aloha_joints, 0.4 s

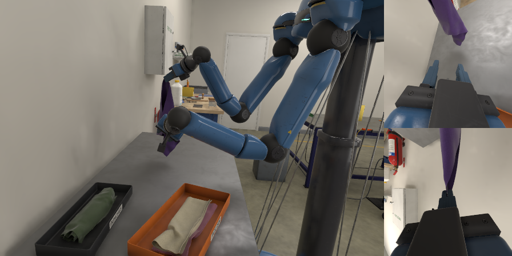R joints -27 30 115 -53 -99 -161, 620 -141 411, 71 -53 -47, 50 84 -19, 2. L joints 8 14 99 59 -89 -105, 579 91 206, 33 -82 -47, -82 0 -57, 45. Torso joints 756. Base. Camera 414 1003 469, 7 -97 -24, -100 -8 5
[0.135, 0.237, 1.722, 1.026, -1.550, -1.824, 0.48, -0.468, 0.529, 2.005, -0.930, -1.728, -2.818, 0.02, 0.756, 0.000, 0.000, 0.000]

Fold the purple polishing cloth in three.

[0.135, 0.237, 1.722, 1.026, -1.550, -1.824, 0.48, -0.405, 0.418, 2.183, -0.690, -1.610, -2.779, 0.00, 0.756, 0.000, 0.000, 0.000]
